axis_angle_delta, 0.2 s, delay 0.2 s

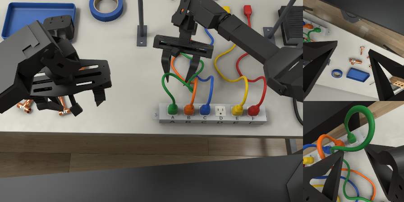R 387 -112 112, -64 19 -74, 31 95 -2, 42. L 266 109 287, -3 -2 -100, -8 100 -2, 66. Camera 35 -15 840, 38 -3 -93, -8 -100 0

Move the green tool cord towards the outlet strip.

right position: 0.1 -0.1 0.2; rotation: -0.28 -0.95 0.13 0.5
left rotation: -0.12 -0.96 -0.25 0.1
